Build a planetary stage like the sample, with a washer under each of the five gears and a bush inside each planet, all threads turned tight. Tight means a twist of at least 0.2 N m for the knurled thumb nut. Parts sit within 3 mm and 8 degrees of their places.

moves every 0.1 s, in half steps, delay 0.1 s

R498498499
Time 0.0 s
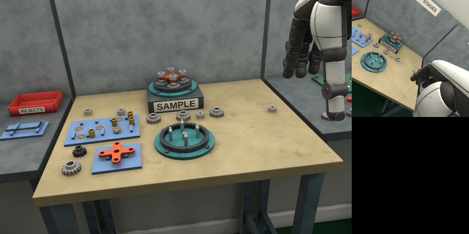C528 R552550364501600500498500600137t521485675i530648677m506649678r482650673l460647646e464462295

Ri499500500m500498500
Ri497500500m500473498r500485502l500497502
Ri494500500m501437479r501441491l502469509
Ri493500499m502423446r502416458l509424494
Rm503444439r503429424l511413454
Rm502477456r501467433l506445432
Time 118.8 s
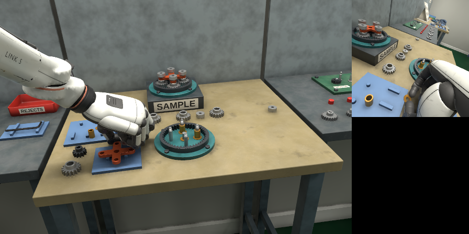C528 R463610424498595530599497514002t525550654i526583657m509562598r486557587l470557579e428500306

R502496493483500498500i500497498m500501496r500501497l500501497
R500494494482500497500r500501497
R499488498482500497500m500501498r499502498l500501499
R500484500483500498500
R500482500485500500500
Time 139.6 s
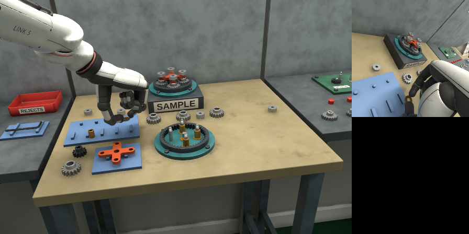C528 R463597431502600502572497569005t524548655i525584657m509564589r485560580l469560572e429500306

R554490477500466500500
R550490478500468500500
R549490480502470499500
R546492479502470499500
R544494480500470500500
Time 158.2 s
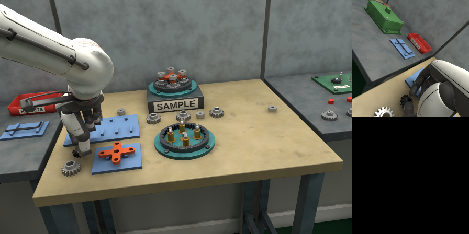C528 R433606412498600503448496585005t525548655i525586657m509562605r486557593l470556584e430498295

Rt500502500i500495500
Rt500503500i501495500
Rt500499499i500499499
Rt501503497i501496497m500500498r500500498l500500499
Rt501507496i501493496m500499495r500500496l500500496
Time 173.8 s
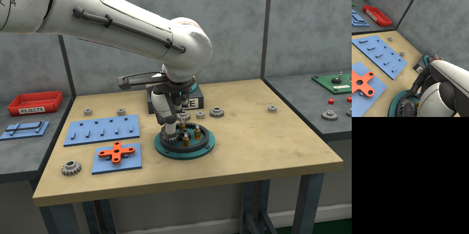C528 R485598417501600508472493596012t525543655i524591656m509561605r486558592l469557583e443502304

R405496458498500501500
R408502459496500501500l500499501
R403502456
R403502456497498503500
R405502458l501500500
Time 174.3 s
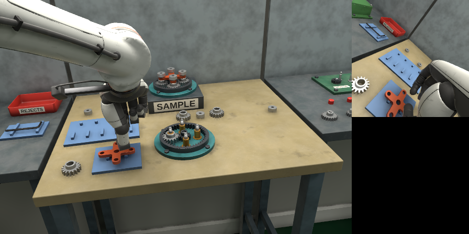C528 R459597405501600506472494596012t525543655i524591657m509561605r486557594l469555585e430497287

R410504460
R410508460497500503500
R426516466
R450522476
R474518489
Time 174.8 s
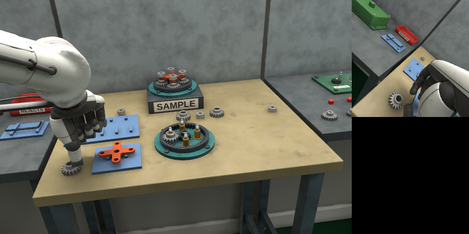C528 R436601395500600505472496596012t525543655i524591657m509561605r486557594l470556584e424497272

R491506496
R500500500
hold
hold
hold
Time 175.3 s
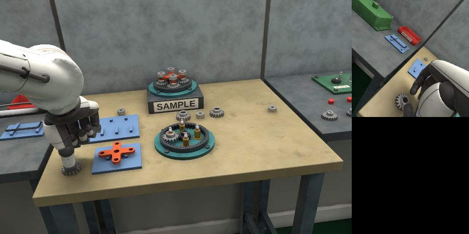C528 R434602394499600504472496596012t525543655i524591657m509561605r486557594l470556584e424498270

hold
R502500501
hold
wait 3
R496502499
R492506500
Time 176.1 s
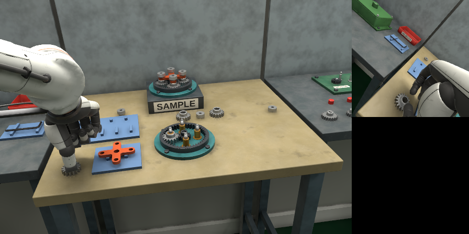C528 R434602394499600504472496596012t525543655i524591657m509561605r486557594l470556584e424497271

R492508502
R496510501
R498510499
R499510498
R502508499
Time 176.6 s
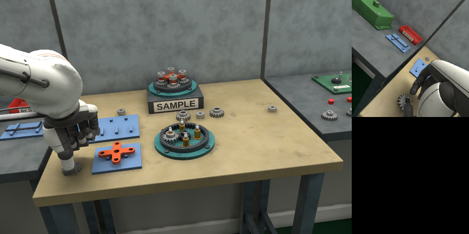C528 R433605395499600504472496596012t525543655i524591657m509561605r486557594l470556584e424497272

R502504499
hold
hold
Rt499501500i500498500
Rt500505500i501495500
hold
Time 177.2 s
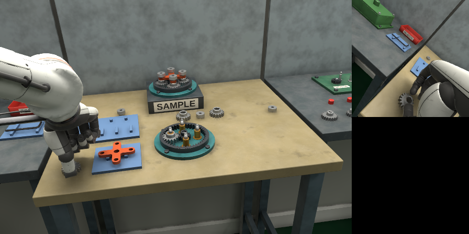C528 R433606395499600504472496596010t524544655i525589657m509561605r486557594l470556584e424497272

Rt500504500i501495500
Ri500495500
Rt499502500i500495500
Rt500499499i500499499
Rt501503497i501496497m500500498r500500498l500500498
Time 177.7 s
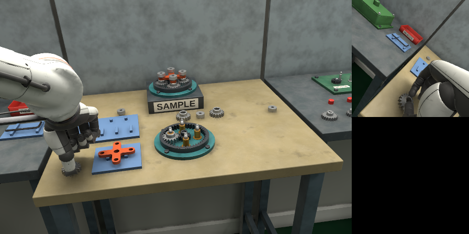C528 R433606395499600504472496596005t524547655i525585658m509561605r486557594l470556584e424497272

Rt501506496i501493495m500500495r500500496l501500496
Rt501508496i501492496r500500496
Rt501509497i502491497m500500495r500500496l501501496
R504482501m500500496r500500496l501501496
R514462505m500500496r500501496
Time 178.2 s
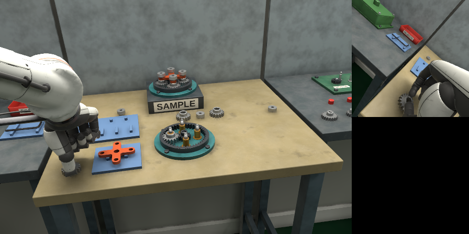C528 R433606395499600504472496596005t525547654i526584657m509561599r486557589l470556580e424497272

R539456514500504500500i501491495m500500496r500501496l500501497
R567460523498506501500t501509496m500500496r500501496l500501497
R587470530498506501500m500500496r500501496l500501497
R594480532500506500500m500501496r500501496l500501497
R596486532500506500500
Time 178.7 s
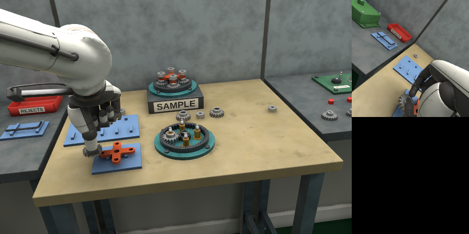C528 R451596401499600504476496597005t525547655i525584657m509562592r486558582l469558574e426497279

R596486532500506500500m500502498r499502498l500501498
R596486532500508500500
R594486532502508499500
R594486532501506498500m500501499r500502499
R594484532499506498500
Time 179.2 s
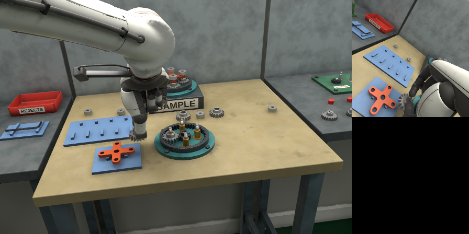C528 R475592409498600504482496598006t524547655i525584657m509564590r486560580l469559572e433498291

R594484532499508498500
R594486532502508499500
R591490531502506499500
R589494529502506499500
R568506523501506498500
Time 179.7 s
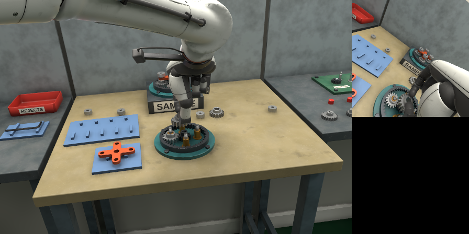C528 R503589419497600503488496599006t524547655i525584657m509564589r486561579l469559572e449504308

R545516514501504498500
R521512507
R504504501
hold
hold
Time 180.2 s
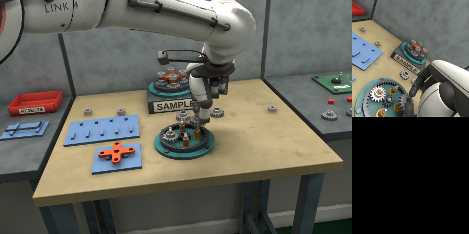C528 R510592421498600504490496599006t524547655i525584657m509564589r486561579l469559572e453507311

hold
hold
R497496497
hold
hold
hold
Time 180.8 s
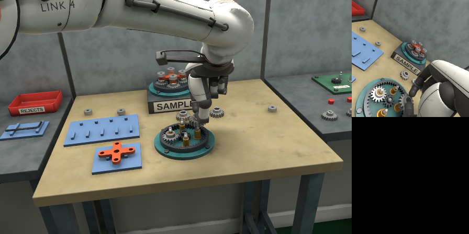C528 R509592421499600504490496599006t524547655i525584657m509564589r486561579l469559572e453506311

R498498499500502500500
hold
R498500499498502501500
R498506499
R498508499
R497510497
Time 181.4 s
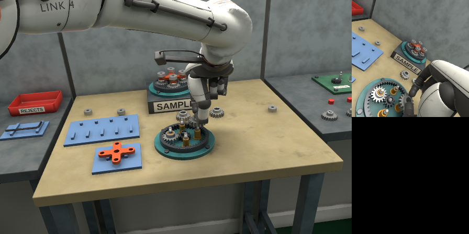C528 R509593421498600503491497600006t524547655i525584657m509564589r486561579l469559572e453506311

R499508496
R499508498
R500508500
R498510499
R498510499
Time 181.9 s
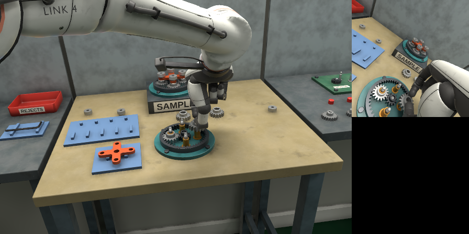C528 R509596421498600503491497600006t524547655i525584657m509564589r486561579l469559572e453507311

R499508498
R499508498
R499508498
R499508498
R499508498
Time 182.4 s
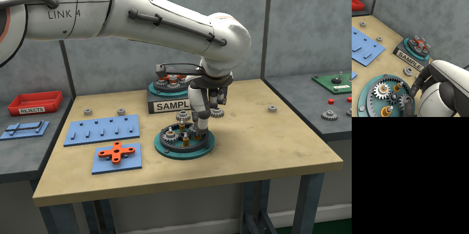C528 R509599421498600503491497600006t524547655i525584657m509564589r486561579l469559572e454507312

R499508498
R498508499
R498508499
hold
R499502498
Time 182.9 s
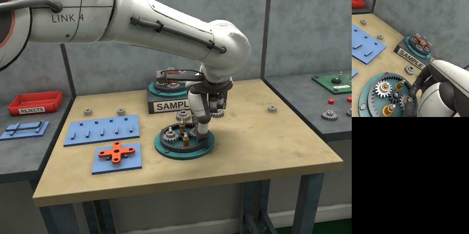C528 R509602421498600503491497600006t524547655i525584657m509564589r486561579l469559572e454507313

hold
hold
Rt501507497i502493496
Rt500503499i500497499
Rt500499500i500501500
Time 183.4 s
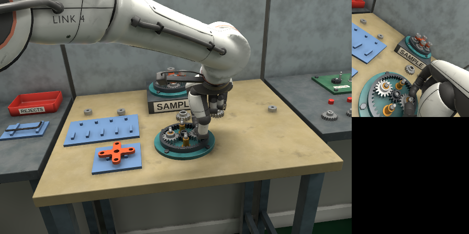C528 R509603421498600503491497600006t524547655i526584657m509564589r486561579l469559572e454507313

hold
Rt500497500i500503500
Rt500495500i499506500m500499504r500499502l500499502
Rt500497500m500499508r500495505l501497507
Rm500499508r500497508l500498505
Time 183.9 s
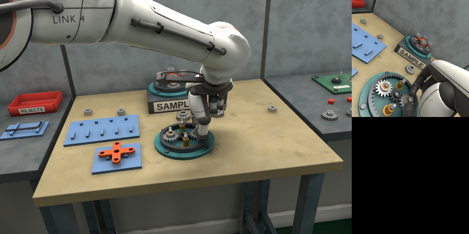C528 R509603421498600503491497600011t524544655i525587657m509564590r486561580l469559572e454507313

Rm500500509r500499505l501497505
Rm500499507r500500503l501499506
R499496498m500498506r500500503
R499478498499502498500m500499504
R501456502499504498500r500500503l501500502
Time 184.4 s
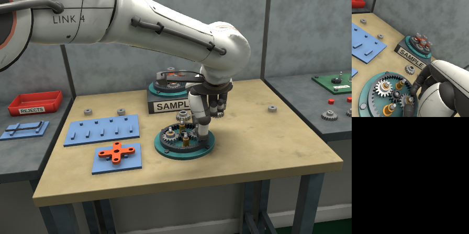C528 R509603421498600503491497600013t524542655i524591657m509562603r486557588l470555582e454507313

R511456524502516499500r500500503
R524472549502528499500r500500503l500500501
R532492564499534498500r500500503
R533500568499534498500
R533506568501534498500
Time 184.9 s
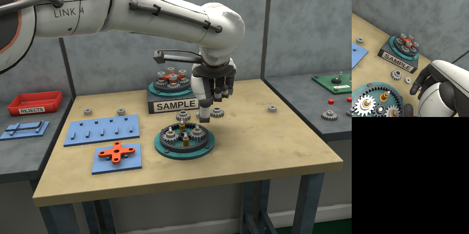C528 R514595430499600503510497599013t524542655i524591657m509562605r486557593l470555584e454509316

R535508567503536497500
R533510568503536495500
R533516566501534496500
R525522553501530496500
R518526536503524495500
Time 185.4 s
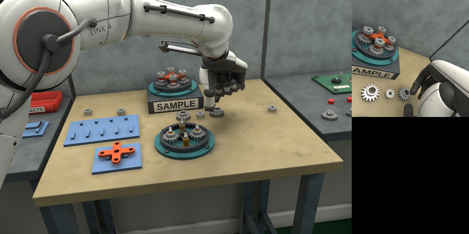C528 R524599451501600502544498590013t524542655i524591657m509562605r486557594l469555584e459521332

R507516519503514497500
hold
R500498500
R499498498501500498500
hold
